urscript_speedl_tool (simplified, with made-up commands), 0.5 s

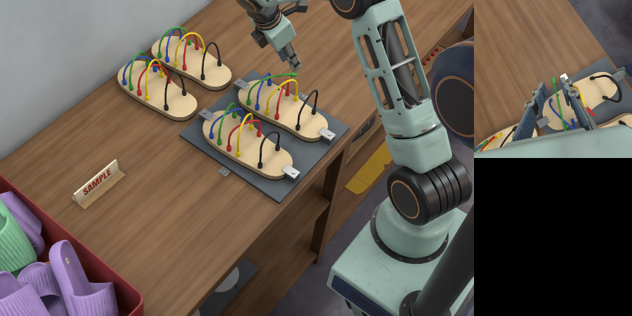R 137 1067 1104, 34 91 22, 55 0 -83, 36. Base. Camera 1191, 0 80 60, 100 0 0

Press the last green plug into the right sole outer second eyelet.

speedl(in_tool([-0.020, -0.001, 0.073, -0.01, 0.31, 0.02]), a=5)
rq_move(209)
set_base([0.000, 0.000, 0.000])
